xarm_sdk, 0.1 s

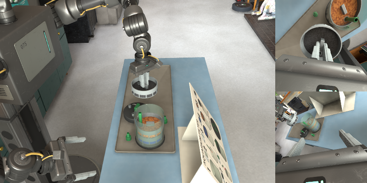R 447 -322 239, 57 66 -49, 54 -75 -37, 110. L 538 129 220, 0 0 -100, -65 -76 0, 11. Camera 779 -793 901, -23 76 -60, 97 24 -6
right.set_servo_cartesian([446.8, -321.6, 238.8, -142.5, -52.2, 4.7])
right.set_gripper_position(850)
left.set_servo_cartesian([538.2, 129.2, 219.9, 180.0, 0.2, -40.6])
left.set_gripper_position(88)

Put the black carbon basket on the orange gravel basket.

right.set_servo_cartesian([446.9, -321.7, 239.1, -142.2, -52.3, 4.5])
left.set_servo_cartesian([562.6, 65.7, 224.5, 180.0, 0.2, -15.3])
left.set_gripper_position(0)
